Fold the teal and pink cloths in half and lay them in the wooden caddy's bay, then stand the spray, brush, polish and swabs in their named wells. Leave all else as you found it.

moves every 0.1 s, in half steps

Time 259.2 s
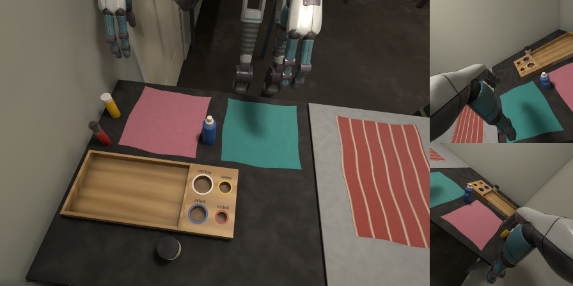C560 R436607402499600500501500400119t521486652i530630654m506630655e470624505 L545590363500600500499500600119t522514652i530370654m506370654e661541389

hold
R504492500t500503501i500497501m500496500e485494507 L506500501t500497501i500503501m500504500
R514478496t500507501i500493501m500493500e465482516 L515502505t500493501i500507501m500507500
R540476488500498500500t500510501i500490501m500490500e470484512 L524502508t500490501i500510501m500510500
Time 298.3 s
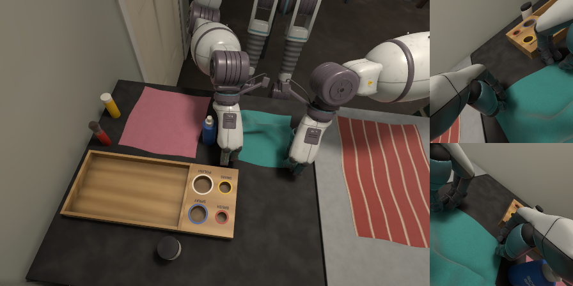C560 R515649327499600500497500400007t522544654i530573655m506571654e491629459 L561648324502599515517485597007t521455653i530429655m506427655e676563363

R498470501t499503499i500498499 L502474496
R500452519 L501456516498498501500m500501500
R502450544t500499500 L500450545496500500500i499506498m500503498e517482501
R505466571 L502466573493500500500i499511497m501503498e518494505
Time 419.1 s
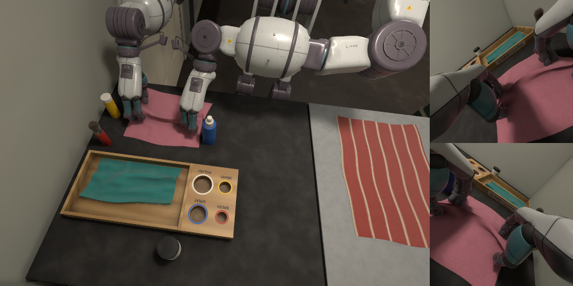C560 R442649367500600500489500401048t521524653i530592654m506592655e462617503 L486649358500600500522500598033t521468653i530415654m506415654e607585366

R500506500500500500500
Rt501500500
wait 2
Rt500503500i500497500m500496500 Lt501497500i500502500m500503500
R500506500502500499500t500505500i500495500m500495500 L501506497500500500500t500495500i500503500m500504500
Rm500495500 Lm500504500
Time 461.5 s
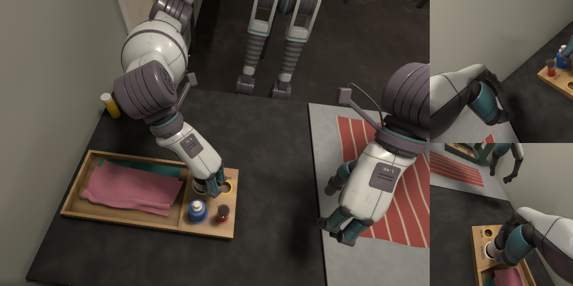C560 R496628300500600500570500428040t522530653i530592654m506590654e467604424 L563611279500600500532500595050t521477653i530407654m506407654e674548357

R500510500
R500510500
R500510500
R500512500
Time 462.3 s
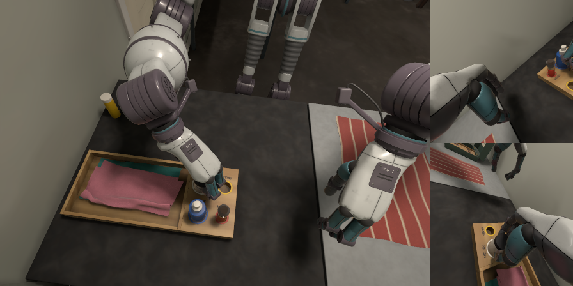C560 R495633300500600500570500428040t522530653i530592654m506590654e468605424 L563611279500600500532500595050t521477653i530407654m506407654e674548357

R501512502
R501510502
R500512500
R500510500
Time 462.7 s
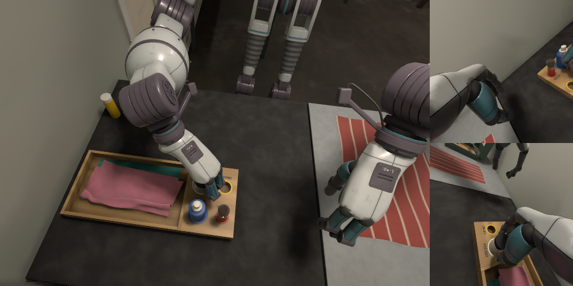C560 R496635300500600500570500428040t522530653i530592654m506590654e468605425 L563611279500600500532500595050t521477653i530407654m506407654e674548357

R500512500
R500512500
R500512500
R500508500
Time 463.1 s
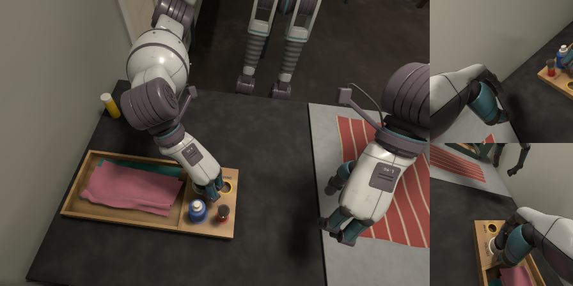C560 R495637300500600500570500428040t522530653i530592654m506589654e468606425 L563610279500600500532500595050t521477653i530407654m506407654e674548357

hold
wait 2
Rt501511498i499493499m501495499
R500504500t500504500i500498500m500498500
R500502500t500499500i500501500m500501500
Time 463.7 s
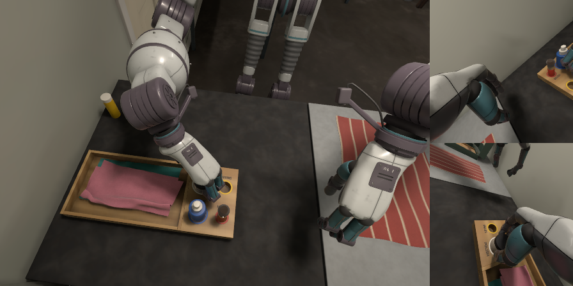C560 R495637300500600500570500428040t522530653i530592654m506590654e468606426 L563611279500600500532500595050t521477653i530407654m506407654e674548357

R500496500
R500482500i500501500m500501500
R498460501t500499500i500501500m500501500
R491432508t500498500i500503500m500503500
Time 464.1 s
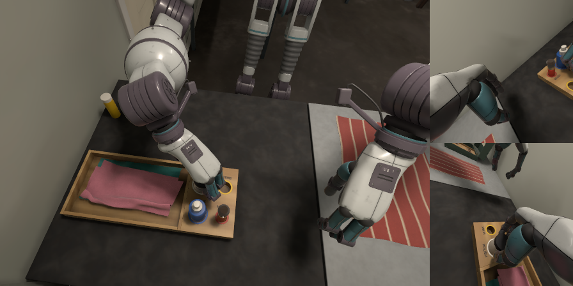C560 R495632300500600500570500428045t522527653i530594654m506592655e468605425 L563610278500600500532500595050t521477653i530407654m506407654e674548357

R479420519500502500500t500491500i500507500m500507500
R460440533499514503500t500488500i500510500m500510500
R445474547499526506500i500506500m500507500
R429496563500534507500i500502500e469522574
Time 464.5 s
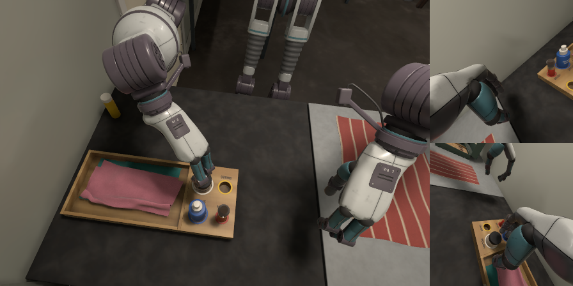C560 R486622308497600499560501420065t521516653i530603655m506601655e461604430 L563611279500600500532500595050t521477653i530407654m506407654e674548357

R418500569500536507500i500498500
R413500572500536507500
R413502572498534508500
R413502572498534508500
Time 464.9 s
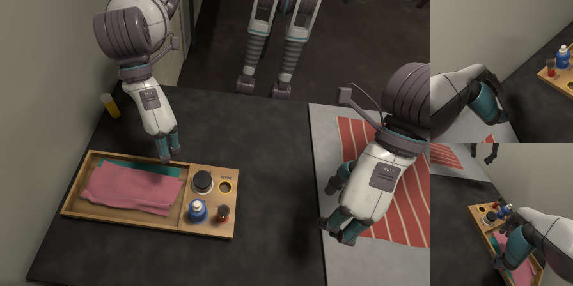C560 R468622323492600499538502408065t521515653i530601655m506601655e454608448 L563611279500600500532500595050t521477653i530407654m506407654e674548357

R413502572500534507500
R413502572500534507500e480508580
R413502572499534510500
R415502571499534510500
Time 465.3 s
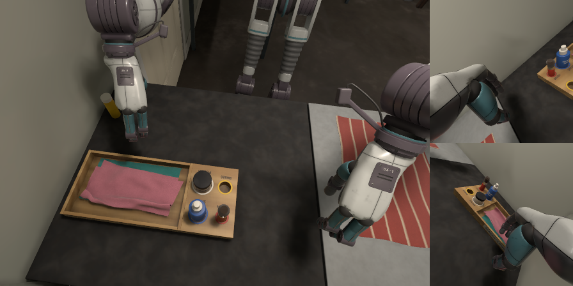C560 R450622338486599500514502401065t521515653i530601655m506601655e449609466 L563611279500600500532500595050t521477653i530407654m506407654e674548357

R415500571499534510500
R413502572500536507500
R415504571500536507500
R416502569501534509500e501502561
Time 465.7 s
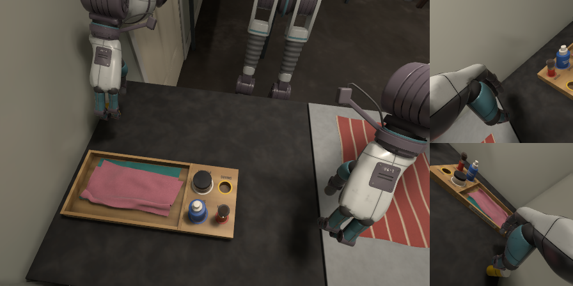C560 R432622353482598503489501401065t521515653i530601655m506601655e447609481 L563610279500600500532500595050t521477653i530407654m506407654e674548357

R422502564501530509500
R438502552500524507500
R456502535500518504500
R479502519500510504500
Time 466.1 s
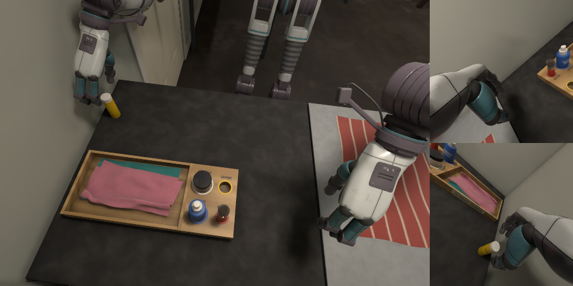C560 R420622363479598505473500404065t521515653i530601655m506601655e447609490 L563610279500600500532500595050t521477653i530407654m506407654e674548357

hold
R502500499501500502500
hold
R500502500t500502500i500498500m500498500
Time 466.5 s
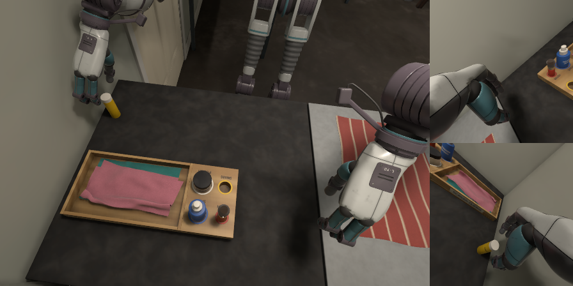C560 R420622363478597506473500404065t521515653i530601655m506601655e448609491 L563611279500600500532500595050t521477653i530407654m506407654e674548357

R501516502t500505500i500495500m500495500
R503532501m500495500
R503546501t500505500i500495500m500495500
R503552501t500504500i500495500m500495500
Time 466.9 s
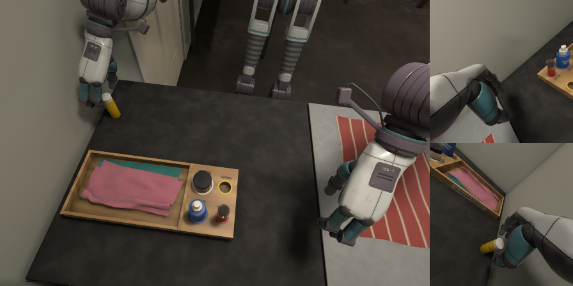C560 R421629363478597506473500404054t522521653i530595655m506595655e449610492 L563611279500600500532500595050t521477653i530407654m506407654e674548357

R501550502i500495500m500495500
R500540500t500503500i500495500m500495500
R500522500t500504500i500495500m500495500
Ri500495500m500495500
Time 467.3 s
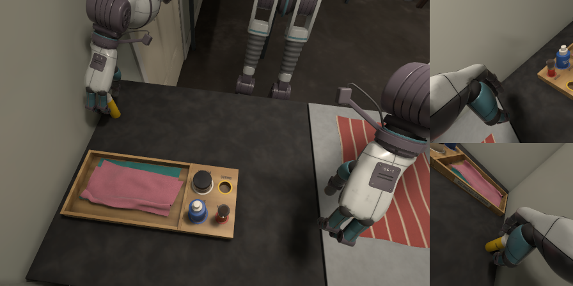C560 R421636363478597506473500404043t522525653i530588655m506589655e452612494 L563610279500600500532500595050t521477653i530407654m506407654e674548357

Rt500504500i500495500m500495500
R500500500t500504500i500495500m500495500
Rt500504500i500495500m500495500
Rt499504500i500495500m500495500
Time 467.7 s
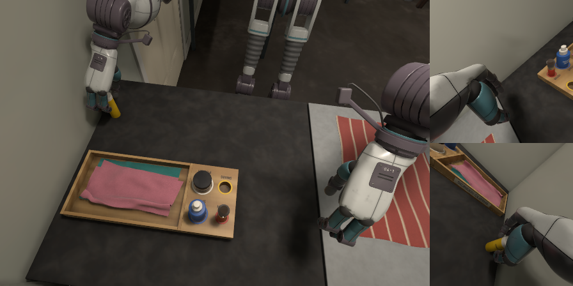C560 R421636363478597506473500404034t522529653i530583655m506583655e452612494 L563611279500600500532500595050t521477653i530407654m506407654e674548357

Rt499504500i500495500m500495500
Rt500504500i500495500m500495500
Rt500505500i500495500m500494500
Rt500501500i499500500m500494500
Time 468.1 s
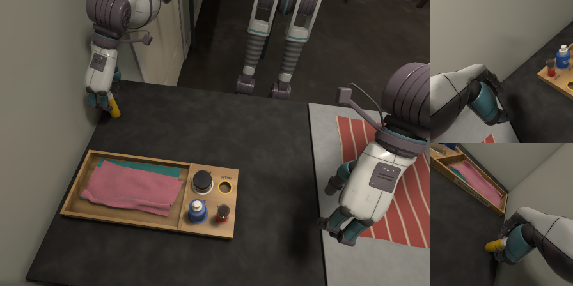C560 R421636363478597506473500404024t521532654i530578655m506576655e452612494 L563611279500600500532500595050t521477653i530407654m506407654e674548357

Rm500494500
Rt500505499i500496499m500499499
Rt501512497i500492498m500498498
Ri500492498
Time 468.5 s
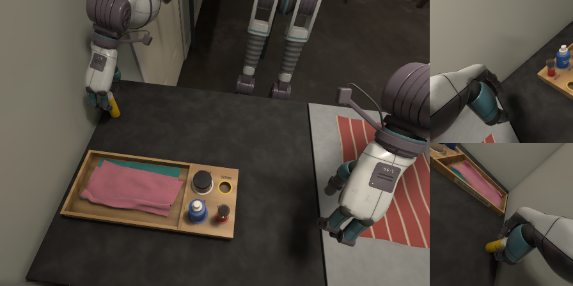C560 R421636363478597506473500404022t521533653i530577655m506575654e452612494 L563611279500600500532500595050t521477653i530407654m506407654e674548357

Rt501513498i500492498m500497499
Rt501512497i500491497m500496498
R500496500t501513497
R500482500i499490497
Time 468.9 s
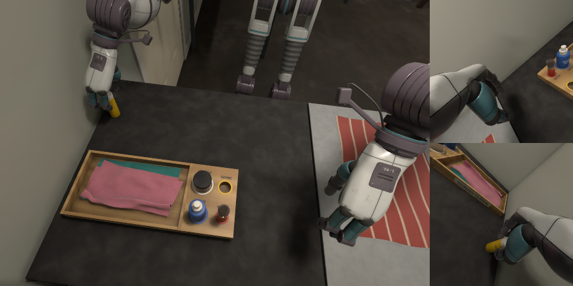C560 R421635363478597506473500404021t521534653i530577655m505574654e452612494 L563611279500600500532500595050t521477653i530407654m506407654e674548357

R500460500t501513497
R501432497m501496499
R504412495t501514497i500489497
R522408483500496500500t501515497
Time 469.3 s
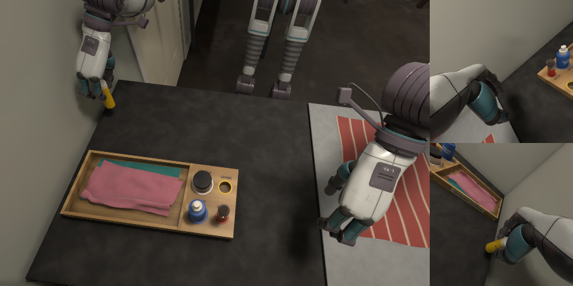C560 R421623363478597506473499404021t521534653i530577655m506574654e448609491 L563610279500600500532500595050t521477653i530407654m506407654e674548357

R546424468502492499500t501516496i500488496m500495498
R570454450502486499500
R584478439500480500500
R592496436500478500500t502517496
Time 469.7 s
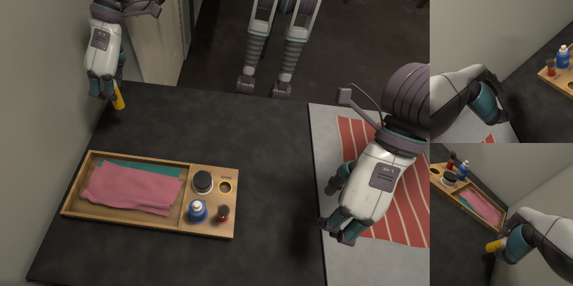C560 R436612352477597504484500401021t521534653i530577655m505574655e446608480 L563611279500600500532500595050t521477653i530407654m506407654e674548357

R592498436500478500500e522512434
R592500436499478498500
R592500436499480498500
R592500436499480498500
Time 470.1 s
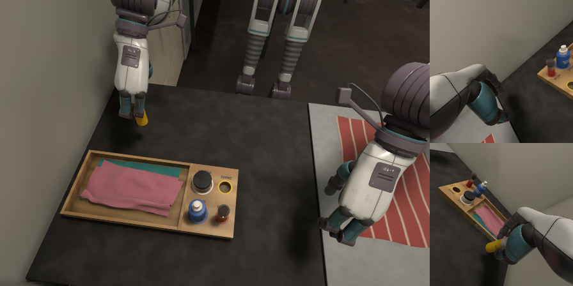C560 R455612339477597501499500400021t521534653i530577655m505574655e450610466 L563611279500600500532500595050t521477653i530407654m506407654e674548357

R592498436499480498500
R592500436499478498500
R592498436500478500500
R592498436500480500500
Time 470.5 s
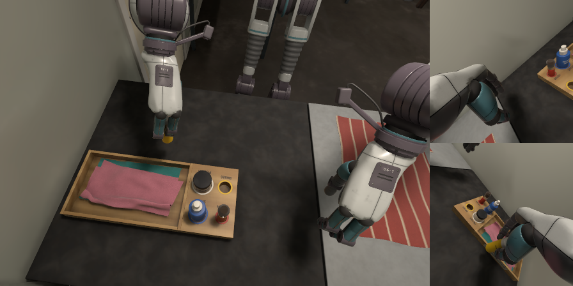C560 R474612325477597498514501401021t521535653i530577655m505574655e456610451 L563611279500600500532500595050t521477653i530407654m506407654e674548357

R592498436499480498500
R592500436499480498500
R590500437497480499500
R592498436497480499500
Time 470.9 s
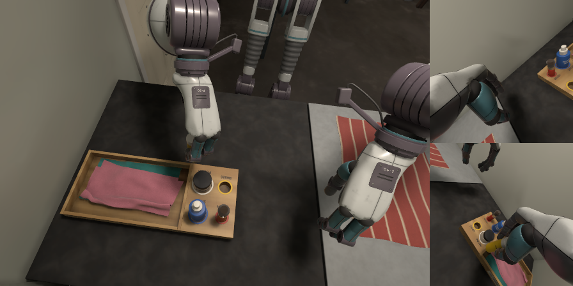C560 R493612312478597494527501404021t521535653i530577655m505574655e465610437 L563611279500600500532500595050t521477653i530407654m506407654e674548357

R590500437499478498500
R580502444499480498500
R568508454499482498500
R547526470499488498500
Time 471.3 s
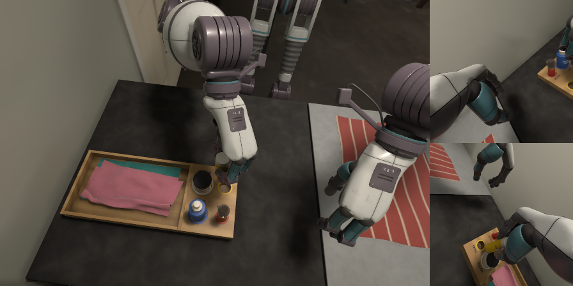C560 R509613300479597492540501408021t521535653i530577655m505574655e473608425 L563611278500600500532500595050t521477653i530407654m506407654e674548357

R529544482
R510550494
R502542499
R500524500
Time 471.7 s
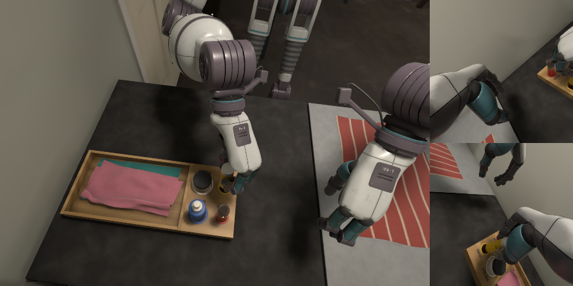C560 R512622299480598491541500409021t521535653i530577655m505574655e476609425 L562610279500600500532500595050t521477653i530407654m506407654e674548357

R500514500t503516496i499487496m501495498
R500506500
hold
hold
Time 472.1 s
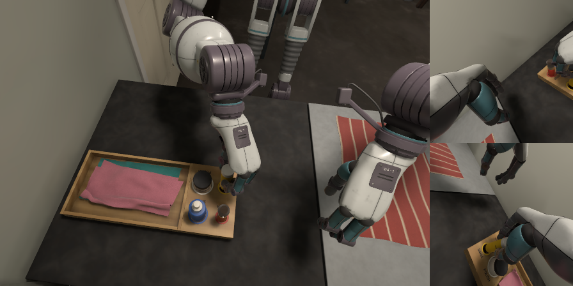C560 R512623299480598491541500409021t522534653i530577655m506574655e476610426 L563611279500600500532500595050t521477653i530407654m506407654e674548357

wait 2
R500502500
R500506500
R500510500
R500510500
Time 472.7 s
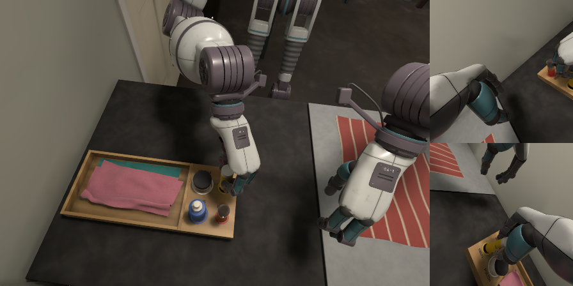C560 R512625299480598491541500409021t522534653i530577655m506574655e476610426 L563611279500600500532500595050t521477653i530407654m506407654e674548357

R500510500
R500510500
R500512500
R500512500
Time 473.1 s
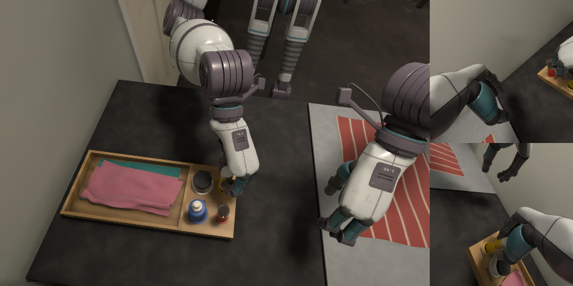C560 R512627299480598491541500409021t522534653i530577655m506574655e476611427 L563611279500600500532500595050t521477653i530407654m506407654e674548357

R500512500
R500510500e508506505
R500510500
R502512499
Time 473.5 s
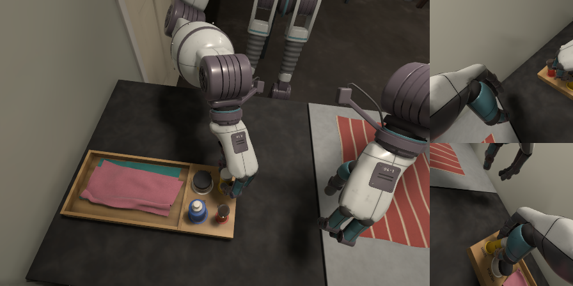C560 R511629299480598491541500409021t522534653i530577655m506574655e477612428 L563610279500600500532500595050t521477653i530407654m506407654e674548357

R502512499
R500512500
R500512500
R501512502
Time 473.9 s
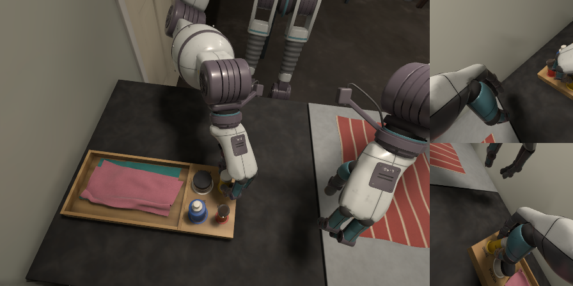C560 R512632299480598491541500409021t522534653i530577655m506574655e477612429 L563611279500600500532500595050t521477653i530407654m506407654e674548357

R501512502
R500510500
R500510500
R500510500
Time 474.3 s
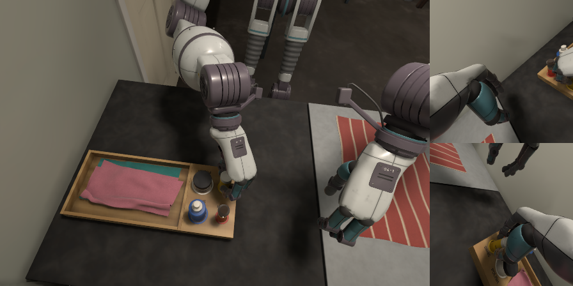C560 R512634299480598491541500409021t522534653i530577655m506574654e478613429 L563611279500600500532500595050t521477653i530407654m506407654e674548357

hold
hold
R500506500
hold
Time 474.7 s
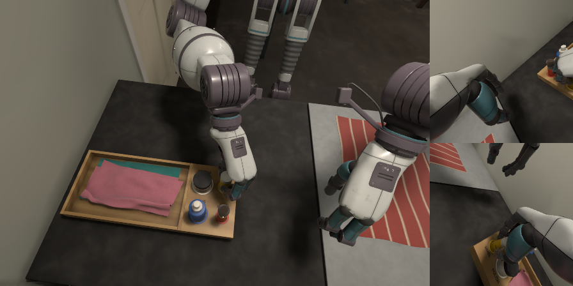C560 R512634299480598491541500409021t521534653i530577655m506574654e478613430 L563611279500600500532500595050t521477653i530407654m506407654e674548357

Rt502513497i499490497m500496499
R498504501t501504499i500497499m500499499
R498502501t500499500i500501500m500501500
hold
R500496500t500499500i500501500m500501500
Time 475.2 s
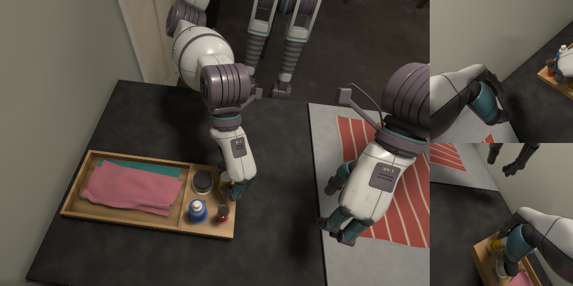C560 R512634299480598491541500409024t521533653i530579655m506576655e478613430 L563611279500600500532500595050t521477653i530407654m506407654e674548357

R500480500t500499500m500501500
R500460500t500497500i500503500m500503500
R499432498t500494500i500508500m500509500
R498414501t500491500i500510500m500513500
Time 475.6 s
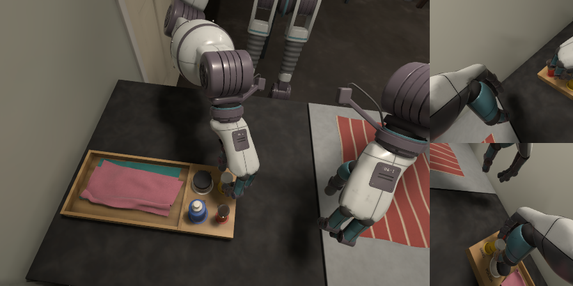C560 R512624299480598491541500409034t521528653i530585655m506582655e477611427 L563610279500600500532500595050t521477653i530407654m506407654e674548357

R500398500t500491500i500510500m500513500
R498394501t500490500i500510500m500512500
R493400514504500495500t500490500i500510500m500511500
R485414531507500488500i500508500m500508500
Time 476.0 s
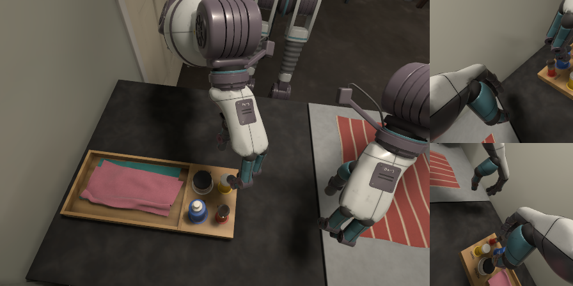C560 R511603301482598491541500409061t521516653i530597655m506598655e474605420 L563611278500600500532500595050t521477653i530407654m506407654e674548357

R474446552510500479500t500497500
R467476564513500475500
R470498560512500478500t500501500
R479500542510500482500
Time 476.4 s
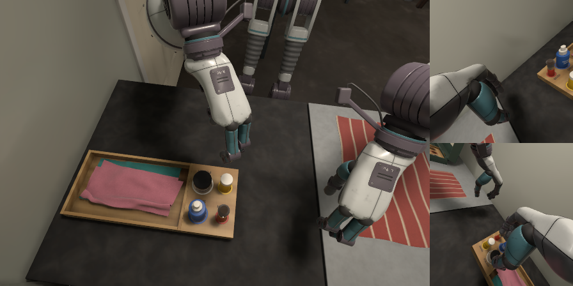C560 R506598313497600498541499409065t521515653i530600655m506600655e470606425 L562610279500600500532500595050t521477653i530407654m506407654e674548357

R490502521
hold
hold
R500502500
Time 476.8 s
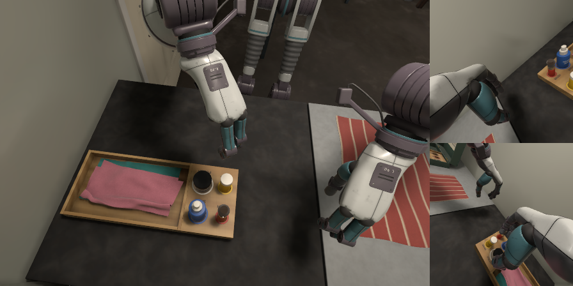C560 R506598314500600500541500409064t521515653i530600655m506600655e469607427 L563611278500600500532500595050t521477653i530407654m506407654e674548357

hold
hold
R498502501
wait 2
R500502500
hold
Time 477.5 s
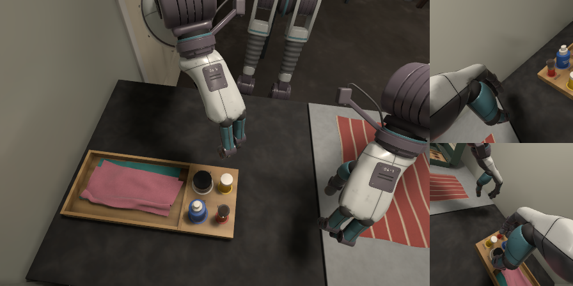C560 R505599314500600500541500409064t521515653i530600655m506600655e469607427 L563610279500600500532500595050t521477653i530407654m506407654e674548357

hold
hold
hold
hold
